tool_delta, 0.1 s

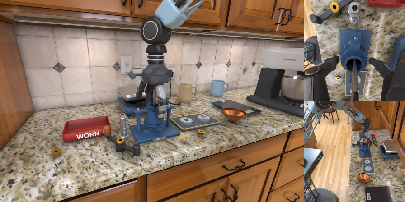R 14 214 550, 0 100 1, -37 -1 93, 88, tips 0 -57 176, 30 125 157, 0 55 178, -30 125 156. Camera 1234, 0 31 95, 100 -2 0

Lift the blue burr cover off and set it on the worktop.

R500500500500500500496t500503500i500500499m500496500r500500499
